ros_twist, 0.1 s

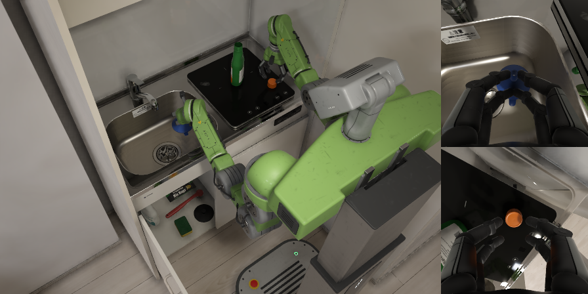R 644 -307 782, 0 1 -100, -89 -46 -1, 38, tips 19 -27 147, 18 27 147, -18 28 147, -18 -28 146. L 728 91 701, 60 -11 -79, -22 -98 -3, 8, tips 19 11 146, 18 -13 146, -18 -7 146, -18 4 146. Camera -276 593 2004, 49 -33 -81, -57 -82 -1

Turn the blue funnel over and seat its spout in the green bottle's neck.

right_twist: {linear: {x: -0.002, y: 0.032, z: 0.034}, angular: {x: 0.02, y: -0.02, z: -0.10}}
right_gripper: {position: 0.030}
right_thumb: {thumb_x: 0.000, thumb_y: 0.000, thumb_z: 0.000}
right_index: {index_x: 0.000, index_y: 0.000, index_z: 0.000}
right_middle: {middle_x: 0.000, middle_y: -0.013, middle_z: 0.000}
right_ring: {ring_x: 0.000, ring_y: 0.012, ring_z: 0.000}
left_twist: {linear: {x: -0.030, y: -0.008, z: 0.074}, angular: {x: 0.24, y: -0.37, z: -0.43}}
left_gripper: {position: 0.000}
left_thumb: {thumb_x: 0.000, thumb_y: 0.000, thumb_z: 0.000}
left_index: {index_x: 0.000, index_y: 0.000, index_z: 0.000}
left_middle: {middle_x: 0.000, middle_y: 0.000, middle_z: 0.000}
left_ring: {ring_x: 0.000, ring_y: 0.000, ring_z: 0.000}
